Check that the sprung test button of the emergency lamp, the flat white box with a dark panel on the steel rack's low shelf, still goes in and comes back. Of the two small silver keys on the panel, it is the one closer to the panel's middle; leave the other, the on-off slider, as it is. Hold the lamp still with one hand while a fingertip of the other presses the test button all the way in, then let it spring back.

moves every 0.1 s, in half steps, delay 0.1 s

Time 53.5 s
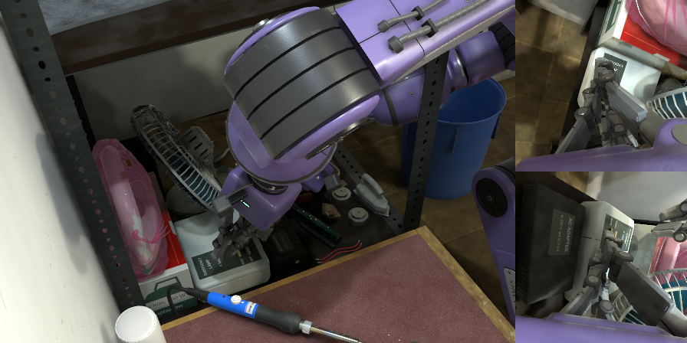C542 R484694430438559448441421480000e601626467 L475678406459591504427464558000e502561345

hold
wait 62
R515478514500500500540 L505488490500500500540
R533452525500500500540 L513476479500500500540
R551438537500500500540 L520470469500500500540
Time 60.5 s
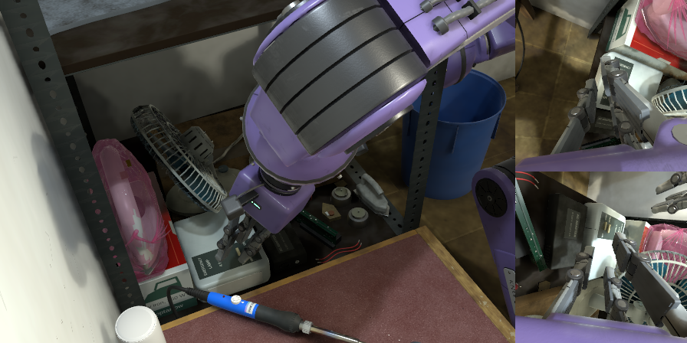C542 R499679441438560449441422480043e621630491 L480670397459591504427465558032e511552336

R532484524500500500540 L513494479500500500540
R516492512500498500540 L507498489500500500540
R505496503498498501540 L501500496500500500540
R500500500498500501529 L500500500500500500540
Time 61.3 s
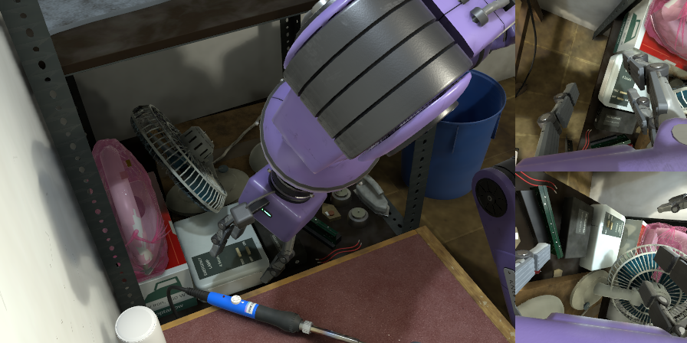C542 R505676446438559448441421480128e625630494 L483669393459591505427464558078e514551333

L500500500500500500540
L500500500500500500529
hold
hold
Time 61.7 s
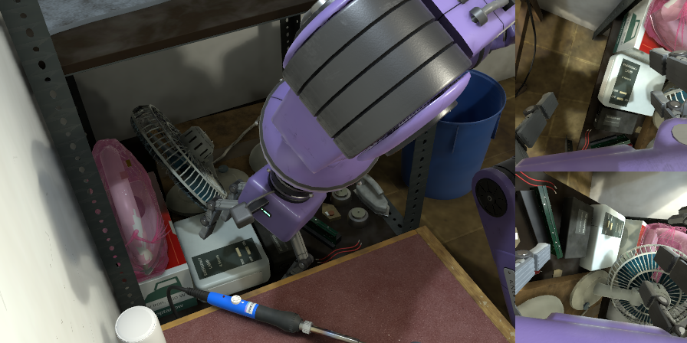C542 R505676445438559448441421480128e625630494 L483669393459591505427464558128e513551333

hold
hold
hold
hold
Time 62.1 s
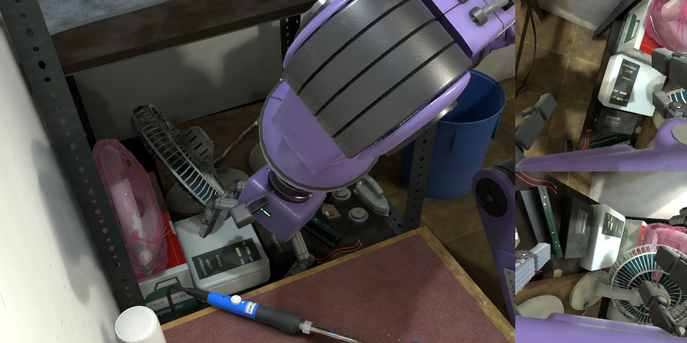C542 R505676445438559448441421480128e625630494 L483669393459591505427464558128e513551333

hold
hold
hold
hold
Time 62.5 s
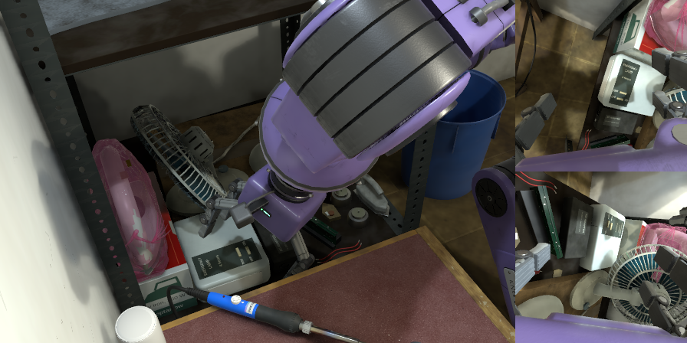C542 R505676445438559448441421480128e625630494 L483669393459591505427464558128e513551333

done
